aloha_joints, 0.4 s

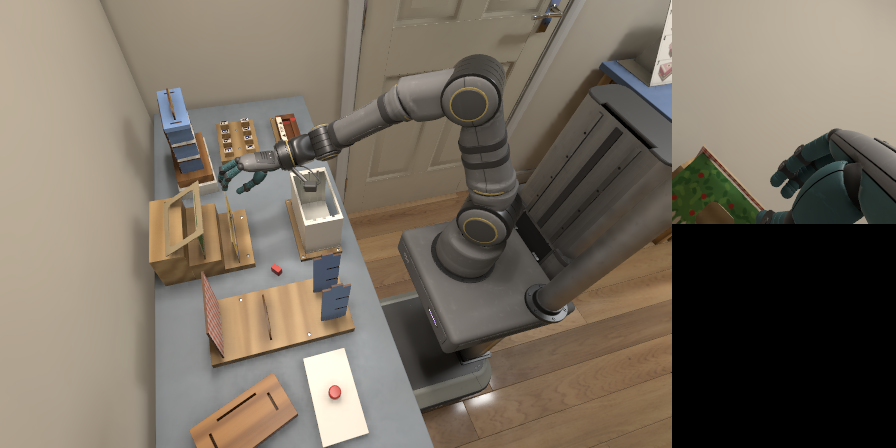R joints 48 19 11 116 120 45 -144, 545 -211 202, 66 1 -75, 75 1 66, 22, tips 12 22 104, 18 57 105, 3 57 106. Torso joints 511. Base. Camera 508 349 810, -20 -55 -81, -96 27 5
[0.846, 0.338, 0.187, 2.018, 2.102, 0.780, -2.508, 0.28, 0.012, 0.022, 0.104, 0.018, 0.057, 0.105, 0.003, 0.057, 0.106, 0.511, 0.000, 0.000, 0.000]

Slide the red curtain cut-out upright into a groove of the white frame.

[0.748, 0.615, 0.211, 1.783, 2.313, 0.794, -2.696, 0.27, 0.012, 0.022, 0.104, 0.018, 0.056, 0.105, 0.003, 0.057, 0.106, 0.511, 0.000, 0.000, 0.000]
